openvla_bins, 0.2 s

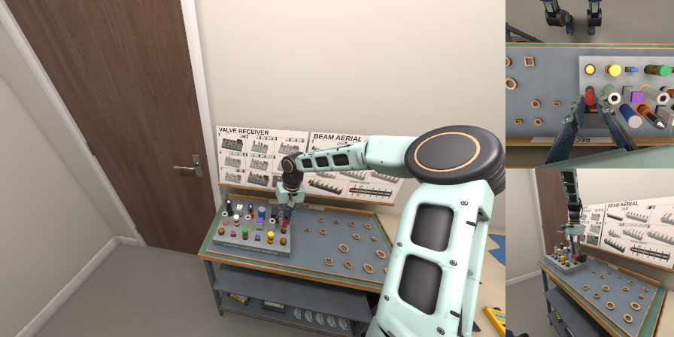R 139 217 720, -1 84 55, -100 4 -8, 24. Base. Camera 714, 0 -84 -55

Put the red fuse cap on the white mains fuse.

128 133 131 128 128 128 24 128 128 128
